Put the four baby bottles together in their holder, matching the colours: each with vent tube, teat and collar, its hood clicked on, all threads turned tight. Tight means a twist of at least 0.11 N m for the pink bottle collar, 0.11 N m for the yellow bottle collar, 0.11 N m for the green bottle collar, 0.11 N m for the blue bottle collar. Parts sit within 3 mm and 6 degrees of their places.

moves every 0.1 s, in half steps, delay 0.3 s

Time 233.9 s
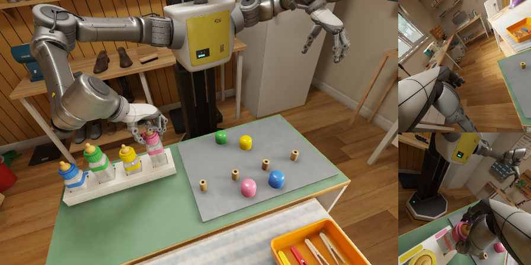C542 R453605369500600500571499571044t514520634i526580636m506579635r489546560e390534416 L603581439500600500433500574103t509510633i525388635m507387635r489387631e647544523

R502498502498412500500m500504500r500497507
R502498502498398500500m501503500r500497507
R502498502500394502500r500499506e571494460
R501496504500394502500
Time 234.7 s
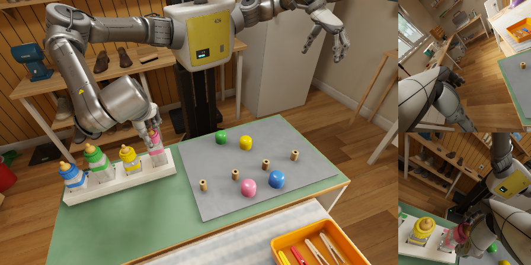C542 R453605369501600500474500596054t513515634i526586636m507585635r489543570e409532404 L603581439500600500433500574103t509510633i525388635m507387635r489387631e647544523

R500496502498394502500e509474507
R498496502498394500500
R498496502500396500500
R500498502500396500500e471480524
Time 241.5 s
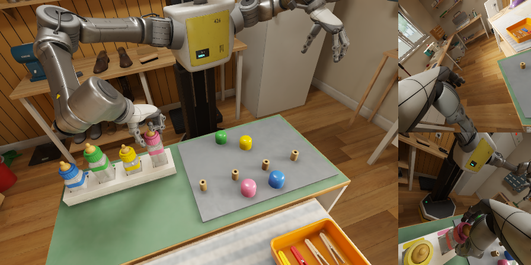C542 R452606369501600500544500590054t513515634i526586636m507586635r489545566e397534411 L603581439500600500432500574103t509510633i525388635m507387635r489387631e647544523

R501496504498394502500r500500501
R500498502498396502500e535478491
R500498502500396502500
R500498502500394502500
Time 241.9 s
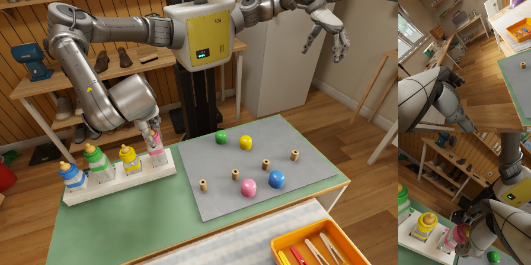C542 R453606369501600500459500591055t513515634i526586636m507586635r489544571e410532404 L603581439500600500433500574103t509510633i525388635m507387635r489387631e647544523

R500496502498394500500e498472512
R498496502498396500500
R498498502498396500500
R500498502498396500500
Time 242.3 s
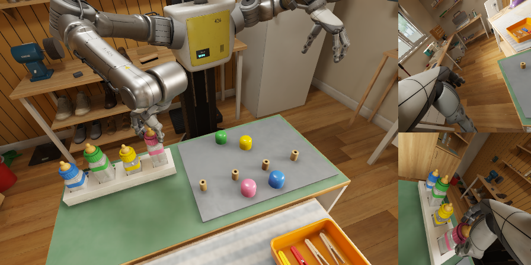C542 R453606369501600501407501536055t513515634i526586636m507586635r489544571e411526406 L603581439500600500432500574103t509510633i525388635m507387635r489387631e647544523

R500498502498396500500e448488537
R498498502498396500500
R498496502498396500500
R499498504500396498500
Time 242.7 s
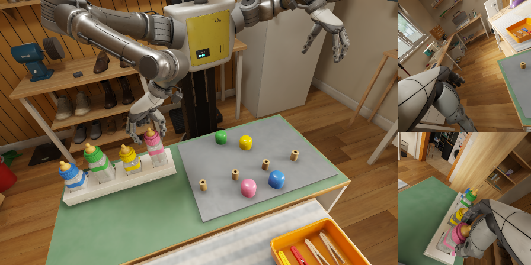C542 R453606369501600501409501459055t513515634i526586636m507586635r489544571e401522413 L603581439500600500432500574103t509510633i525388635m507387635r489387631e647544523

R501498504500398498500
R498498502500398498500t500502500i500497500m500498500
R498498502499398496500t500504500
R498498502499406496500t500501500i500499500m500499500
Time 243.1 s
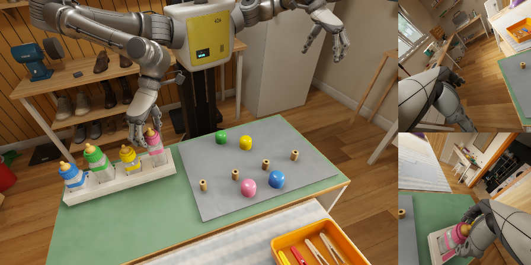C542 R453606370500600501464501407055t513515634i526586636m507586635r489544571e384526426 L603581439500600500433500574103t509510633i525388635m507387635r489387631e647544523

R498496500497442496500t500505500i499497500m500498500
Rt500501500i500499500m500499500
hold
Rt500501500i500498500m500499500
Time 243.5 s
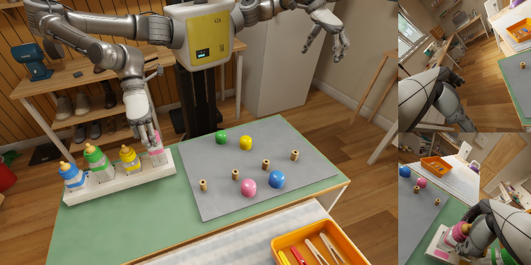C542 R453606370499600501528501404051t513518634i526584636m507585635r489544571e373531436 L603581439500600500432500574103t509510633i525388635m507387635r489387631e647544523

Rt501504500i500494500m500495500
hold
Rt500501500i500499500m500495500
Rt500499500m500495500
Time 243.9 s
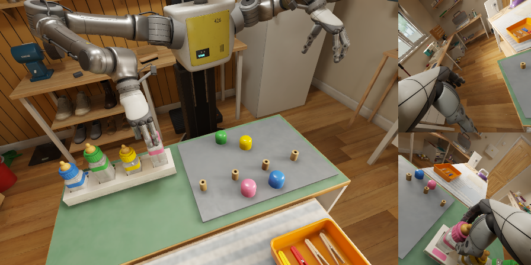C542 R453606369500600500536500407048t513519634i526582636m507583635r489544571e372532437 L603581439500600500432500574103t509510633i525388635m507387635r489387631e647544523

Rt501509499i499493499m500497499r500500499
Rt502520496i499489498m499494498r500500497
Rt502527494i499486497m499491497
Rt502522495i499488497m500493497r500500497
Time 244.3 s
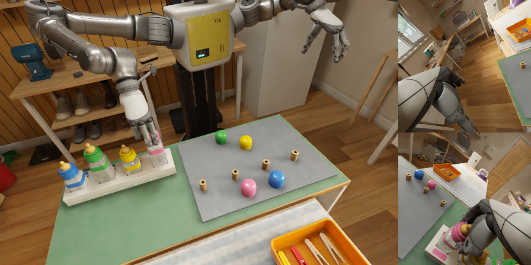C542 R453606369500600500536500407042t514520634i526579636m507577635r489544571e372532437 L603581439500600500433500574103t509510633i525388635m507387635r489387631e647544523

Rt502522495i498487497m500491497r500500497
Rt502521495r500500497
Rt502522495m500492498r500500497
Rt502522495r500501497
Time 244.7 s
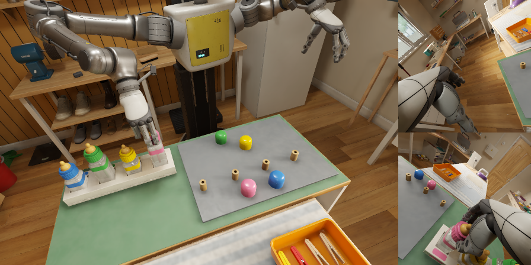C542 R453606369500600500536500407039t514522634i526578636m507577635r489544568e372532437 L603581439500600500432500574103t509510633i525388635m507387635r489387631e647544523

R500498502500506500500t501522495r500501497
R501498504500540500500t501522495r500501497e523484477
R503498504500578500500t501522495
R502498502500598502500t502524494i499486497m499491497r500501498
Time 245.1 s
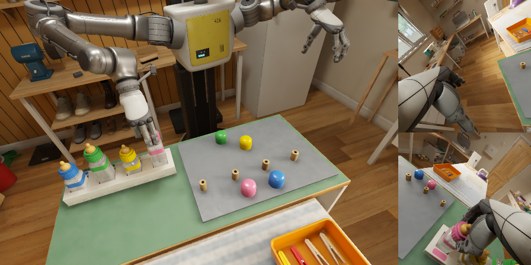C542 R453606369500600500534500406039t514522634i526578636m507577635r489545563e372532437 L603581439500600500432500574103t509510633i525388635m507387635r489387631e647544523

R502498502500604502500t502525494i498485497m499490497
R502498502500606502500t502525494r499501499e595466421
R500498502501606504500t502525493
R500498502501606504500t502525493
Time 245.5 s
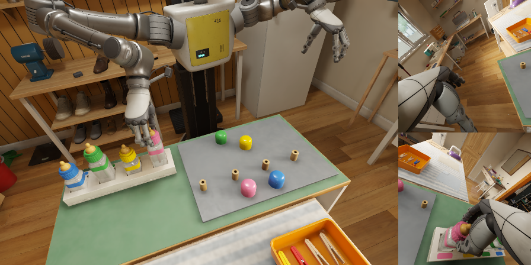C542 R453606369502600501469501405039t514522634i526578636m506576635r489546560e383526426 L603581439500600500432500574103t509510633i525388635m507387635r489387631e647544523

R500500502500604502500t502525493
R500500502500604502500t501525493e576506450
R501500504502604502500t501525494
R501500504502606502500t501525494
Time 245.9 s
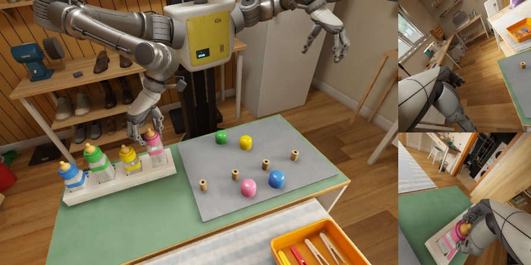C542 R453606369502600500411501454039t514523634i526578636m506576635r488546560e401523413 L603581439500600500433500574103t509510633i525388635m507387635r489387631e647544523

R498500502502606502500t501525494e540522470
R498500502502604500500t501525493
R498500502500604500500t501525493
R498500502500606500500t501525493
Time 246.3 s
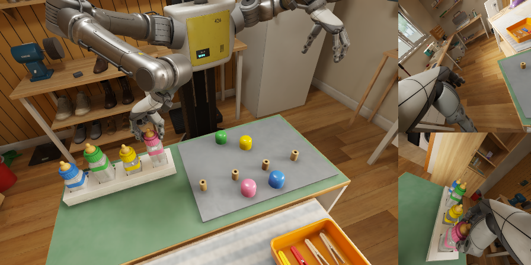C542 R453606369501600500402501521039t514523634i526578636m506576635r488546560e410525407 L603581439500600500432500574103t509510633i525388635m507387635r489387631e647544523

R498500502502606500500t501525493e489526495
R498500502502604498500t501525494
R498498500500604498500t501525494
R498498502500606500500t500525494
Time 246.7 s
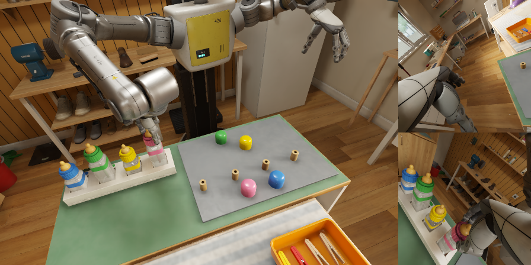C542 R453606369500600500445500584039t514523634i526578636m506576635r488546560e412531404 L603581439500600500432500574103t509510633i525388635m507387635r489387631e647544523

R498500502500606498500t500525493
R498500502500604498500t500525493e437502541
R498498502500600498500t500525493m500491497
R498498502500568498500t500525493
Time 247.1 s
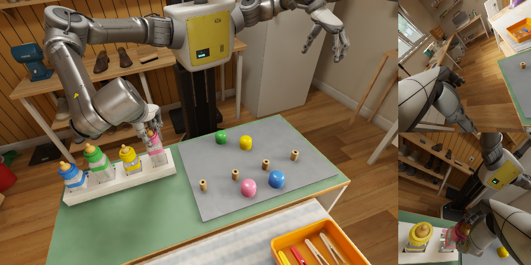C542 R453606369500600500529500596039t514522634i526578636m506576635r488546560e400535408 L603581439500600500433500574103t509510633i525388635m507387635r489387631e647544523

R498498502500528498500t500525494
Rt500524494
Rt500524494
Rt500520495i498488497m500493498
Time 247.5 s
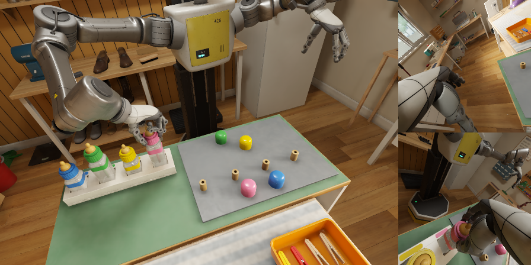C542 R453606369500600500570500571038t514523634i527578636m507576635r488546560e391535415 L603581439500600500432500574103t509510633i525388635m507387635r489387631e647544523

Rt500508499i499495499m500497499
Rt500499500i500501500m500501500
R497496504
Ri500501500m500501500
R500498502t500500499
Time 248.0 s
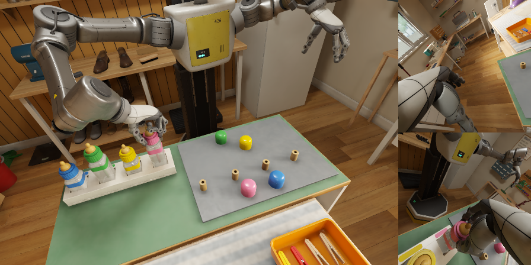C542 R453606369500600500570500571038t514523634i527578636m507576635r488546560e391535415 L603581439500600500433500574103t509510633i525388635m507387635r489387631e647544523

Rt500498500i500503500m500502500
Rt499494500i499507500m500507500r500499503
Rt499492500i499508499m500509500r501498506
Rt499495500r501497507
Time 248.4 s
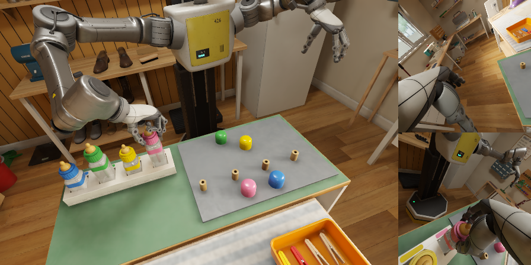C542 R452606369500600500571500571042t514521634i527580636m507578635r488546560e390535416 L603581439500600500433500574103t509510633i525388635m507387635r489387631e647544523

Ri499502499r500498507
Ri499500500
Rr500500503
R500494502t500501500
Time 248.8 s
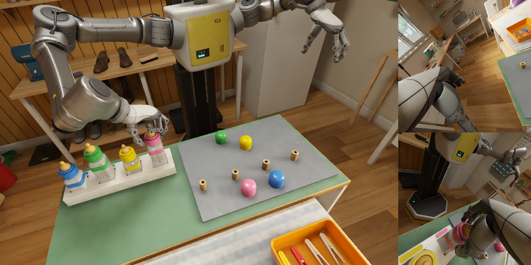C542 R453606369500600500571500571058t513513634i526588635m507587635r489543567e390535415 L603581439500600500433500574103t509510633i525388635m507387635r489387631e647544523

R502484502
R510474501500496500500
R526474499500476500500r500500501
R543482492500452500500
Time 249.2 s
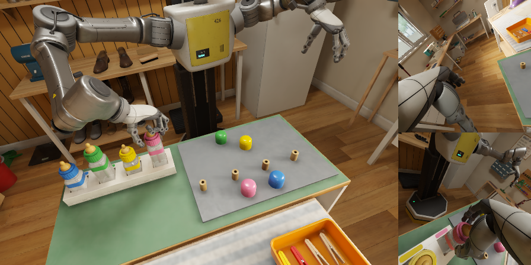C542 R453606369500600500571500571058t513514634i525588635m507588635r489543571e390534416 L603581439500600500432500574103t509510633i525388635m507387635r489387631e647544523

R561492488500424500500e602500434
R571502485498406500500e626502429
R575506486498398500500e633504438
R575510488498396502500e635506450
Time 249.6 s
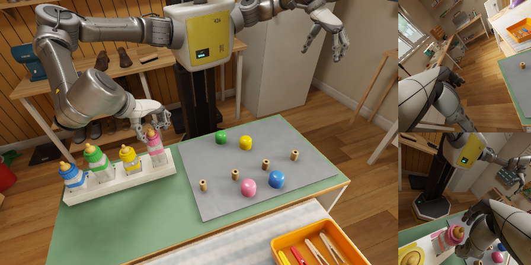C542 R458601368501600500557499582058t513514634i525588635m507588635r489543571e397534411 L603581439500600500432500574103t509510633i525388635m507387635r489387631e647544523

R573510488498394502500e632504462
R573512486498396502500e626502473
R573512486498396500500e615496485
R573514486498396500500
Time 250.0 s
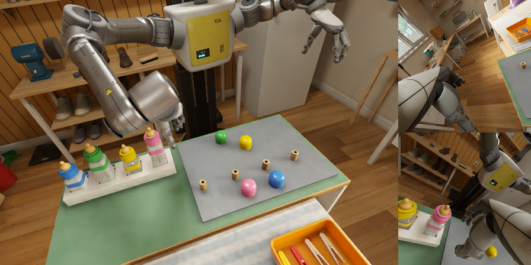C542 R473603364501600500487500599058t513514634i525588635m507588635r489543572e423534398 L603581439500600500433500574103t509510633i525388635m507387635r489387631e647544523

R571514485498396500500
R571512485498396500500
R571512485496394501500
R571512487496394501500
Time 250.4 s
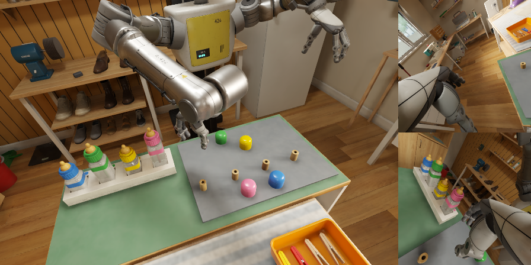C542 R489606361501600501421500562058t513514634i525588635m507588635r489543572e446533395 L603581439500600500432500574103t509510633i525388635m507387635r489387631e647544523

R571512485498396498500e536478511
R569514485498396498500
R569512485498394498500
R569512485498394498500
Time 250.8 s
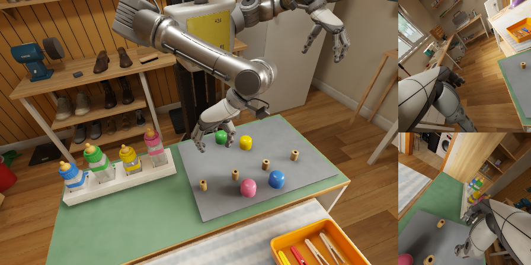C542 R506610357500600501402500479058t513514634i525588635m507588635r489543572e460528397 L603581439500600500432500574103t509510633i525388635m507387635r489387631e647544523

R568512483498394498500
R568514483497396496500
R569514485499396496500
R569516487499396496500e472528488
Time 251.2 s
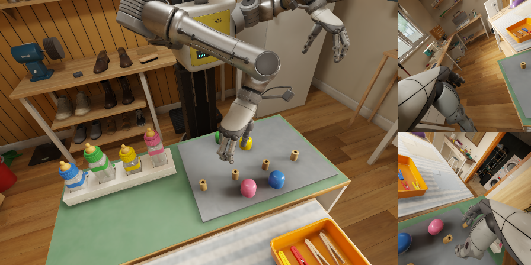C542 R520612354499600501438500422058t513514634i525588635m507588635r489543572e460526398 L603581439500600500433500574103t509510633i525388635m507387635r489387631e647544523

R567520485499396496500
R565522485499400496500
R551526487499416496500
R537530489499440494500
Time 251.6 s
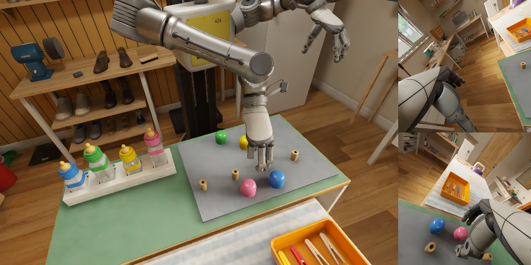C542 R535616351499600501510501401058t513514634i525588635m507588635r489543572e456529396 L603581439500600500432500574103t509510633i525388635m507387635r489387631e647544523

R521530493499468494500
R508528497
R502516502
hold
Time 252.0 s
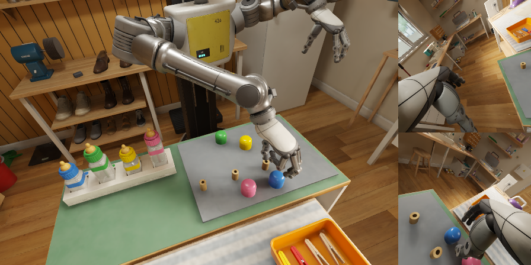C542 R547622348498600501566502425058t513514634i525588635m507588635r489543572e453543393 L603581439500600500432500574103t509510633i525388635m507387635r489387631e647544523

hold
hold
hold
hold
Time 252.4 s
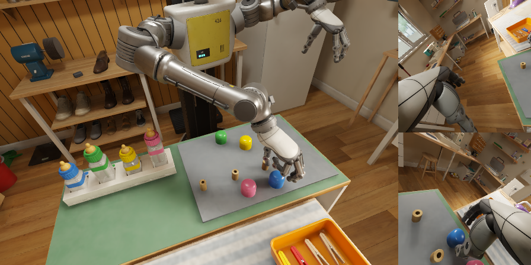C542 R549626347500600501569501428058t513514634i525588635m507588635r489543572e453546392 L603581439500600500433500574103t509510633i525388635m507387635r489387631e647544523

R496498501
R494498501
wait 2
R498500502
R498508502498500500500
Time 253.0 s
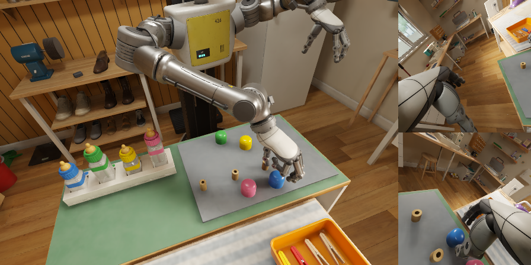C542 R548626347500600501569500428058t513514634i525588635m507588635r489543572e453546392 L603581439500600500433500574103t509510633i525388635m507387635r489387631e647544523

R498520500t500502500i500498500m500499500
R496534501t501505500i500495500m500495500
R496542501t501508500i500492500m500492500
R496538503t502510500i500490500m500490500
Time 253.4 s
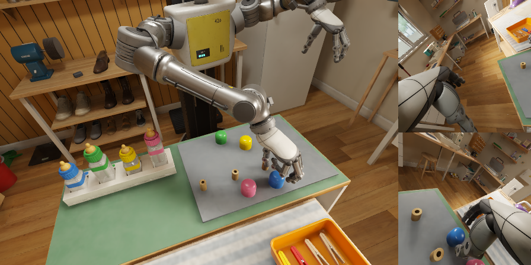C542 R548628347500600500569500428057t513514634i525588635m507587635r489543572e453547392 L603581439500600500432500574103t509510633i525388635m507387635r489387631e647544523

R498526502t500502500i500499500m500500501
R498512502t500505500i500498500m500499500r500501498
R498504502t500510498i500497499m500497498r500500497
Rt501511498i500494499m500494498r500500497
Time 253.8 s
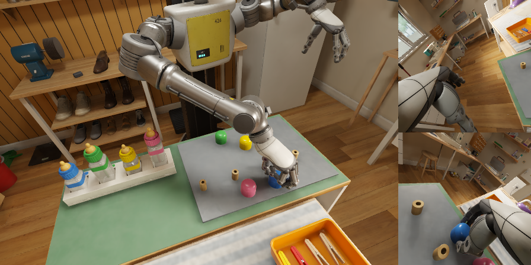C542 R548636347500600500569500428040t514522634i525579635m507579635r489543572e454551391 L603581439500600500432500574103t509510633i525388635m507387635r489387631e647544523

Rt500510498i499494499m500494499r500500497
R498496502t500509498r500500497
R496484503t500509498r500500497
R492466501500502500500t500509498r500500497
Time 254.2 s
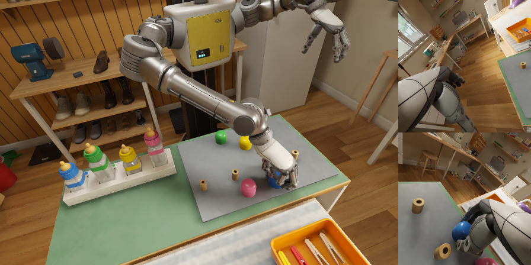C542 R548637347500600500569500428038t514525634i526579635m507579635r489543568e455552391 L603581439500600500433500574103t509510633i525388635m507387635r489387631e647544523

R472446504498508500500t500509499r500501497
R450432505498512500500t500509499r500501497e463440509
R426430504496518503500t500509499r500501497e447436513
R408440506496522503500t500510498r500501498e434442517
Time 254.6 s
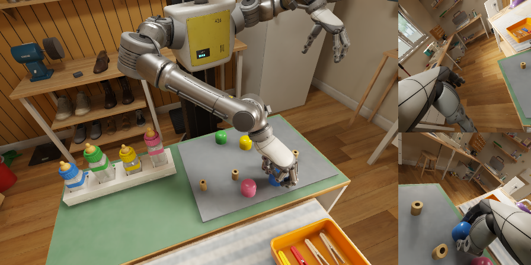C542 R546631347500600499567499426037t514525634i525578635m507578635r489544564e452547392 L603581439500600500433500574103t509510633i525388635m507387635r489387631e647544523

R398452505496522503500t500510498
R396458504498522502500t500510498r500502499
R394464504498522502500t500509498
R392464506496522503500t500509498
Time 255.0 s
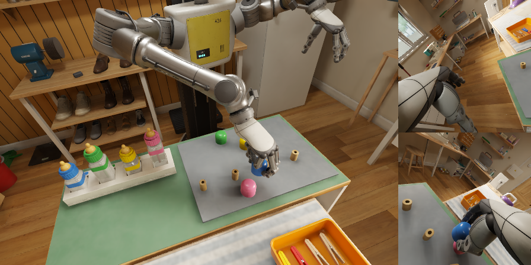C542 R531619347499600496557497418037t514525634i525578635m507578635r489545561e442536394 L603581439500600500433500574103t509510633i525388635m507387635r489387631e647544523

R392466506496522503500t500509498
R394464506496522503500t500510498
R394466506496522503500t499510498e430480537
R394466506496522503500t499509498e431482541
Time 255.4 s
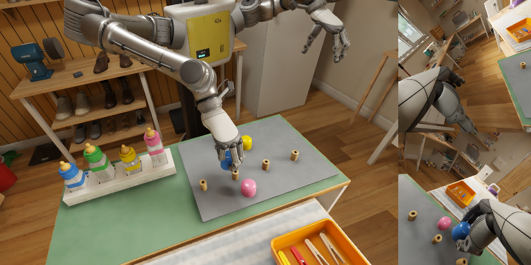C542 R508611348498600493543495410037t514525634i525578635m507578635r489547560e424529400 L603581439500600500433500574103t509510633i525388635m507387635r489387631e647544523

R392466504496522501500t499509498e429490544
R392466504496524501500t499509498
R394464506496524501500t499510498
R394466506496522503500t499510498
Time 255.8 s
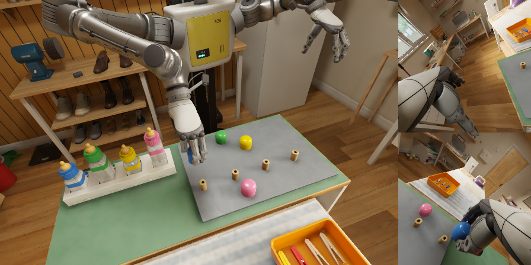C542 R483603348497599490526491404037t514525634i525578635m507578635r489547560e402524412 L603581439500600500433500574103t509510633i525388635m507387635r489387631e647544523

R394464506496522503500t499509498
R394464506496522501500t499509498
R394466506494522501500t499509498
R394466506494522501500t499509498
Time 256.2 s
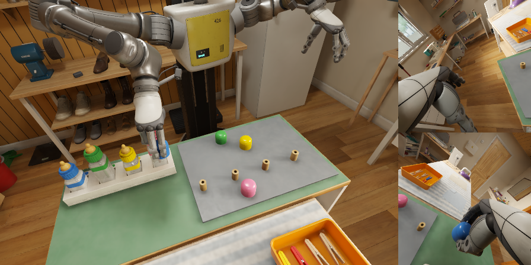C542 R460596349495599488510488401037t514525634i525578635m507578635r489547560e386525423 L603581439500600500433500574103t509510633i525388635m507387635r489387631e647544523

R396464506496522499500t499510498
R396466504496522499500t499510498
R396470504494522501500t499509498
R394476506494522501500t499509498
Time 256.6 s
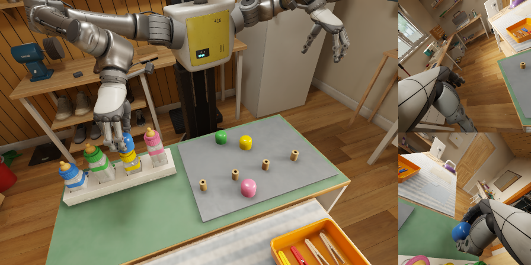C542 R440589350494599485496485401037t514525634i525578635m507578635r489547560e376528433 L603581439500600500433500574103t509510633i525388635m507387635r489387631e647544523

R394482506494522499500t499509498
R392490506494522499500t499509498
R394508506494522499500t498509498e474526546
R402528507494522499500t498509498i500495499e479528537
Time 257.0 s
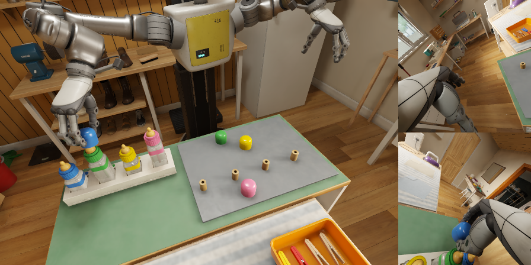C542 R414583350492598482477480405037t514525634i525578635m507578635r489547560e365534449 L603581439500600500433500574103t509510633i525388635m507387635r489387631e647544523

R426550504494520499500t498509498m500496499e487518524
R450566505496516499500t498510498e497506506
R476558503496510501500t498510498e501502496
R494538503t498510498
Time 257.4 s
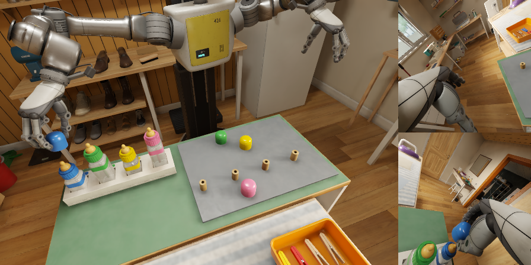C542 R393589350491597479462477410037t514525634i526578635m507578635r489547560e360539458 L603581439500600500432500574103t509510633i525388635m507387635r489387631e647544523

R501518504t498510498
Rt498510498
Rt498510498
Rt498510498
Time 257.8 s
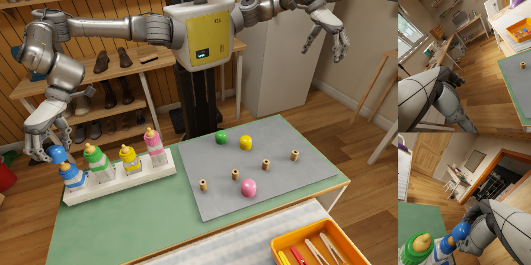C542 R389599350490597478458476412037t514525634i526578635m507578635r489547560e360540458 L603581439500600500432500574103t509510633i525388635m507387635r489387631e647544523

Rt498510498
Rt498510498
R504496503t498510498
Rt498510498
Rt498510498
R503496504t498510498
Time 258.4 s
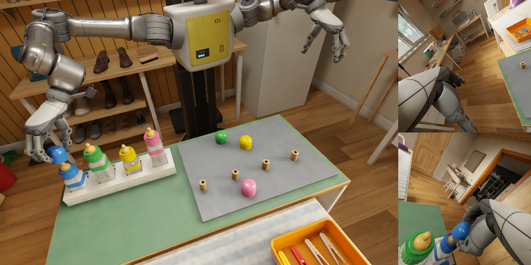C542 R389599350490597478458475412037t514525634i526578635m507578635r489547560e360540458 L603581439500600500433500574103t509510633i525388635m507387635r489387631e647544523

Rt498510498
Rt498510498
R501510504t498510498
R501532504t498510498
R503538504t498510498
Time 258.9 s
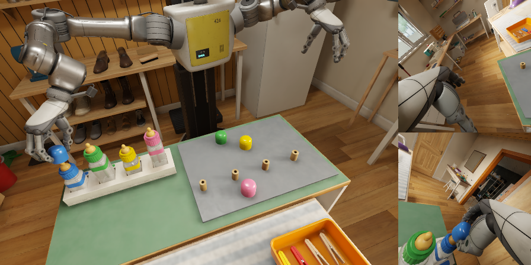C542 R390599351490597478458475412037t514525634i526578635m507578635r489547560e360540458 L603581439500600500432500574103t509510633i525388635m507387635r489387631e647544523

R503528504t498510498
R500514500t498510498
R497504496t498510498
R495502493508500497500t498510498
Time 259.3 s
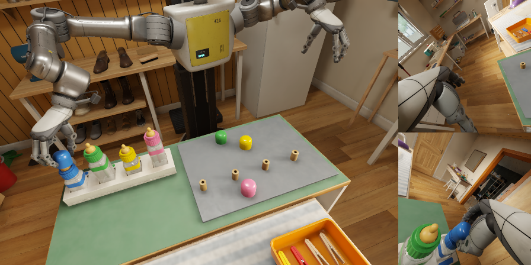C542 R390606351490597478458476412038t514524634i526578635m507578635r489547560e361539456 L603581439500600500432500574103t509510633i525388635m507387635r489387631e647544523

R495504491523500489500t498510498
R495504493528500486500t498510498
R497502494526500486500t498510498
R498502498519500489500t498510498
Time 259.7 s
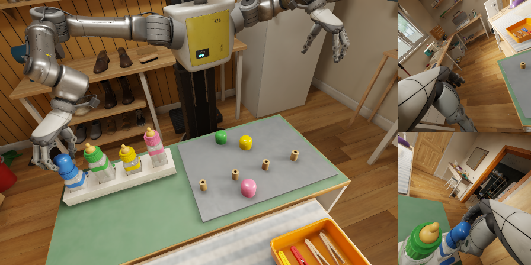C542 R389608349493599486458484411038t514524634i526578635m507579635r489547560e362538453 L603581439500600500432500574103t509510633i525388635m507387635r489387631e647544523

R500500502509500495500t498510498
Rt498510498
Rt498510498
Rt498510498
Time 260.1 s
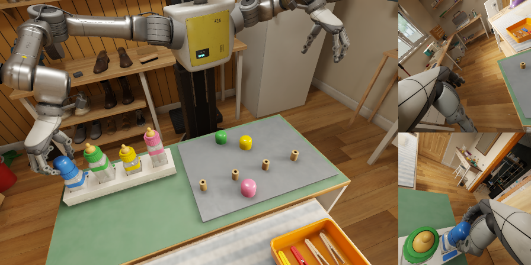C542 R389609349500600500457500410038t514524634i526578635m507579635r489547560e364536449 L603581439500600500433500574103t509510633i525388635m507387635r489387631e647544523

Rt499505499i500498500m500498500
Rt500499500i500499500m500499500
Ri500501500m500501500
hold
Rt500499500i500501500m500501500
Ri500501500m500501500
Ri500502500m500502500
hold
